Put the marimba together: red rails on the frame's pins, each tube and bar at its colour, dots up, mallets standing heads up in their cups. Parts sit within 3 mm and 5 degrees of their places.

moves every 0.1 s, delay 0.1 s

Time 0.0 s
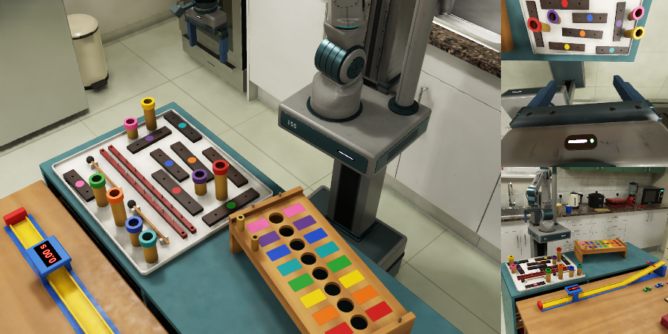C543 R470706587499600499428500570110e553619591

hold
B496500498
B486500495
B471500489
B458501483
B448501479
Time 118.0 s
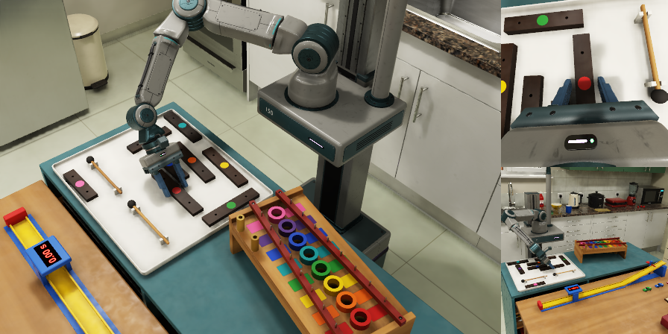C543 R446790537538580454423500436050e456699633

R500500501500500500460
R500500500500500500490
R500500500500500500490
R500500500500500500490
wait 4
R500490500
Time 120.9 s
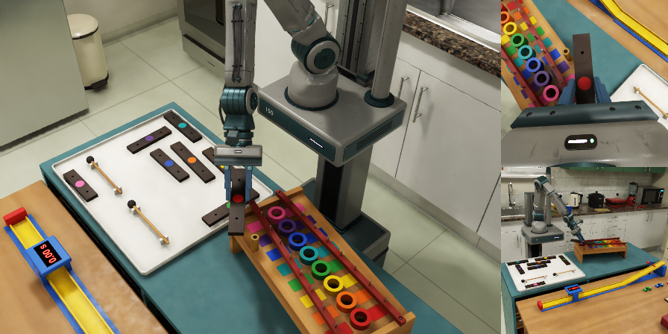C543 R494743481496580440400500508035e507632574

R520497479500509501500
R520497478500509500500
R520498478501509500500
R519498478501509501500
R520498478500509501500
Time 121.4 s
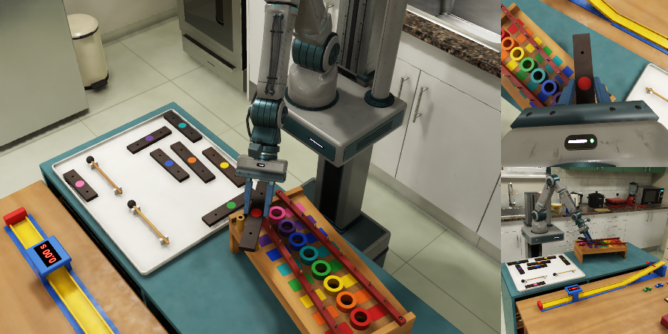C543 R505742468484580443404500527035e531631560

R521498477499509500500
R521499476500510500500
R523499475500510501500
R528499470500512501500e555520478
R532499465500515501500
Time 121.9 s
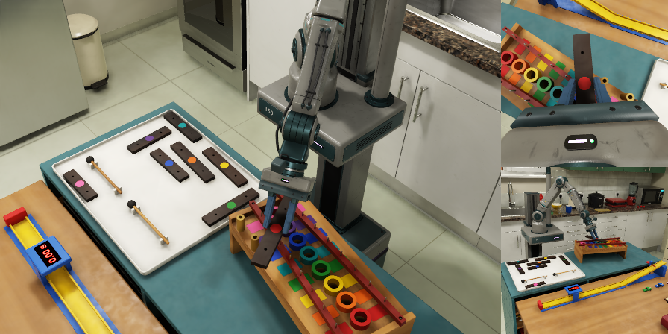C543 R516741456475580446409501542035e557637548

R534500461500516501500
R537500460499516501500
R536501460499517501500
R536502460499517500500
R536503460499516500500
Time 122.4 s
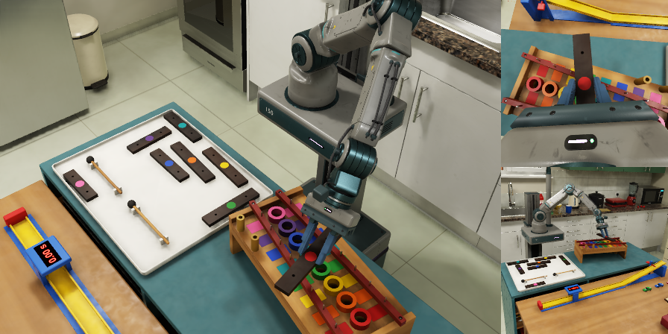C543 R535742435459580456426500568035e585661535

R535504461499516500500
R533505465499514500500
R529506469499512500500
R523506475499510500500
R516508483500507500500
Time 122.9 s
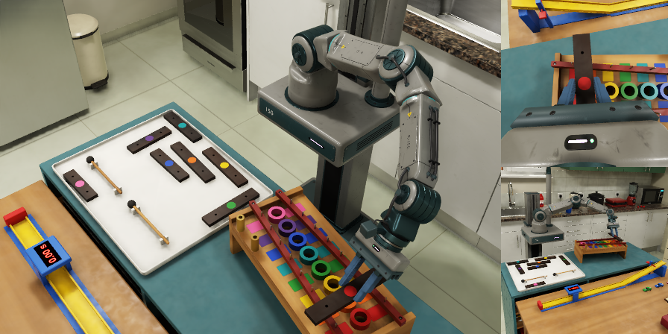C543 R553745416449580468447500585035e584688521

R509506490500503500500
R503502496499501500500
hold
hold
hold
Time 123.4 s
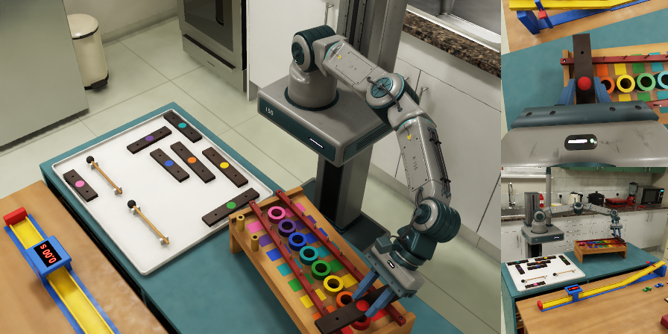C543 R556747413447580471452500588035e581695517

R500500500
R501502501500499499500
R501504502
R500504501
R500505500
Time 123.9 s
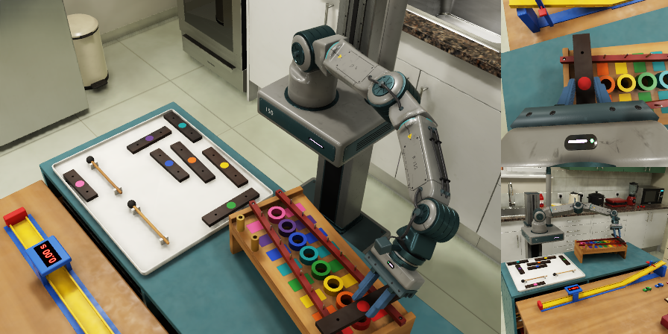C543 R556748413448580470451501587035e582694518

R500506500
R500505501
R500505501
R500505500
R500505500
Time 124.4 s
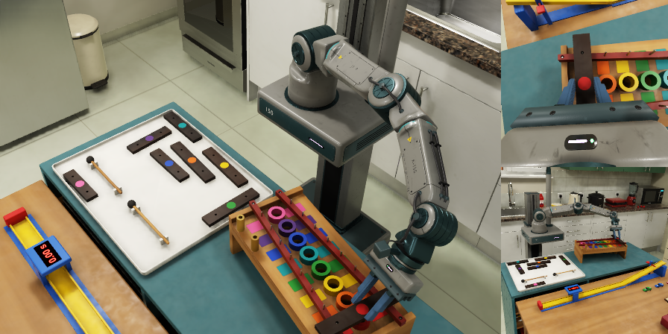C543 R556752413448580470451501587035e582696518

R500503500
hold
hold
R500500500500500500510
R500500500500500500504
R499499500
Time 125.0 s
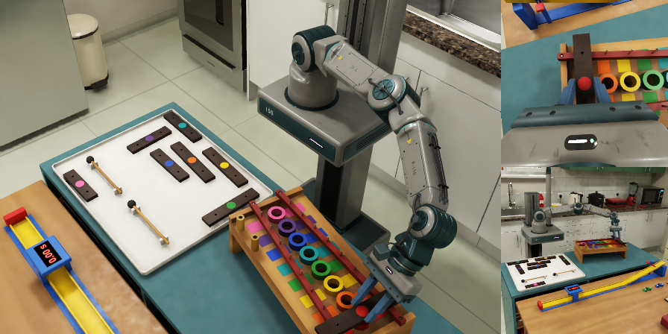C543 R556753413448580470451501587045e582696518

R499491501
R498481503500501500500
R493471511500503499500
R486467520501505499511
R480470532501508499500
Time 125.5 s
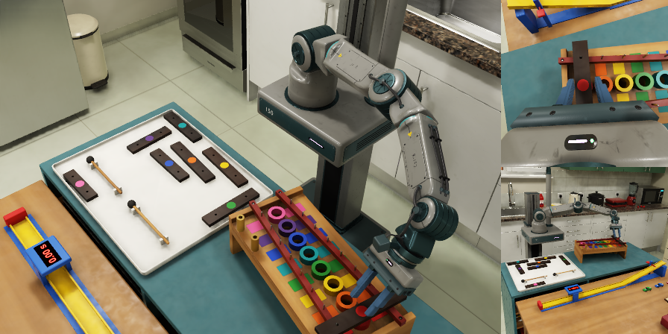C543 R554744416448581472453501588039e584687521

R474480541501511499500
R471488545501512498500
R469493546501512498500e511471522
R469498547501512498500
R470501547501512498500
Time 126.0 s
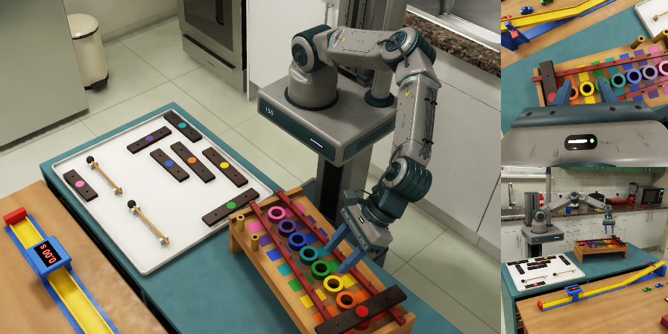C543 R539736438446583484472501596050e590668533

R470503546501513498500
R469504546501513498500
R470505546500512498500
R471507546500512498500
R471508546501512498500
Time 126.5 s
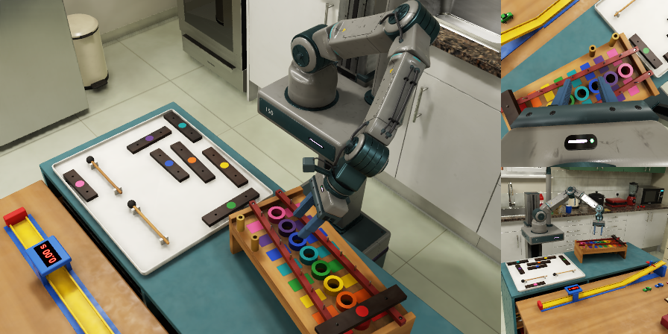C543 R523738463448585496494501600050e590658540

R471509545501512498500e498492506
R471509545500512499500e497493505
R471510545500512499500e493491503
R471511545500512498500e490491501
R471512545500512498500
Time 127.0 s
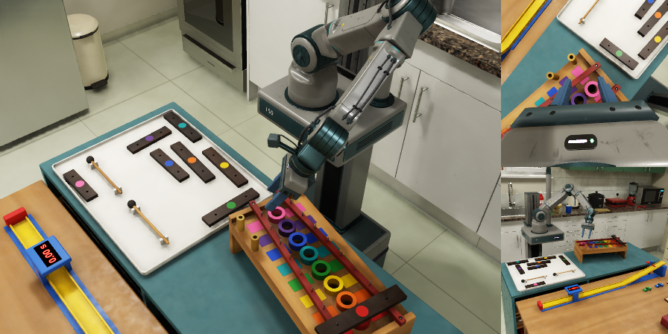C543 R507743488451587508517501599050e586653543

R472512545500512498500
R472512544500512498500
R471513544500512498500
R472514544499512498500
R472515543499512498500
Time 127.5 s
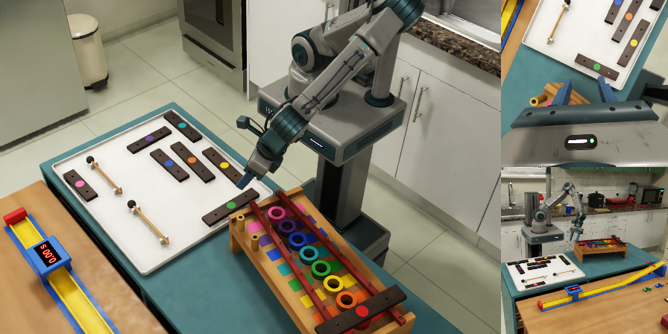C543 R492751512457589517538500592050e577649541

R472515543499511498500
R473516543499511498500
R473516543499511498500
R473517543499512499500
R473518542499512499500
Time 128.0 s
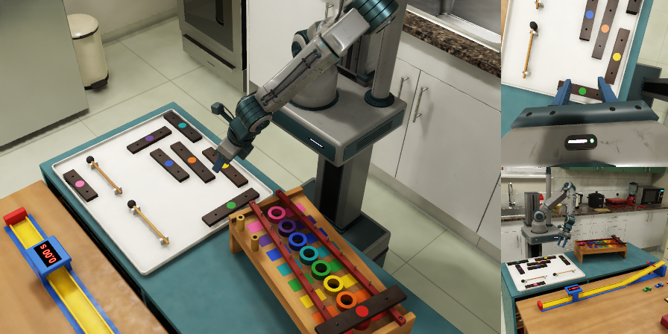C543 R477759535465591524557500582050e559648536

R473519542499511498500
R473519542499511498500
R473520541499511499500
R475522540499510499500
R478523536499509499500
